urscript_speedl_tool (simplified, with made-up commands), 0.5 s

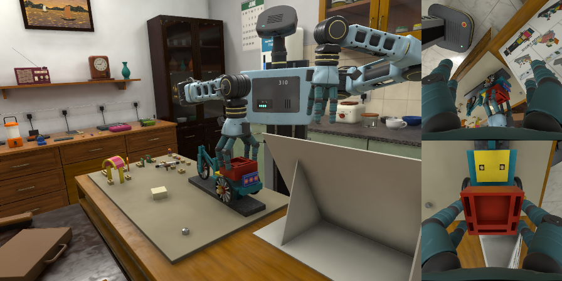R 66 252 776, 0 100 0, 84 0 54, 79, tips 19 -47 131, 19 49 131, -19 49 131, -19 -47 131. L 302 124 762, -9 100 2, -18 0 -98, 112, tips 19 66 131, 19 -66 131, -19 -66 131, -19 66 131. Base. Camera 404, -1 23 97, 100 6 0

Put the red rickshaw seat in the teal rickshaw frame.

right: speedl(in_tool([0.003, -0.001, 0.011, -0.01, -0.01, -0.02]), a=5)
right: rq_move(108)
right: set_thumb([0.000, 0.000, 0.000])
right: set_index([0.000, 0.000, 0.000])
right: set_middle([0.000, 0.000, 0.000])
right: set_ring([0.000, 0.000, 0.000])
left: speedl(in_tool([0.000, 0.000, 0.000, 0.00, 0.00, 0.00]), a=5)
left: rq_move(0)
left: set_thumb([0.000, 0.000, 0.000])
left: set_index([0.000, 0.000, 0.000])
left: set_middle([0.000, 0.000, 0.000])
left: set_ring([0.000, 0.000, 0.000])
set_base([0.000, 0.000, 0.000])
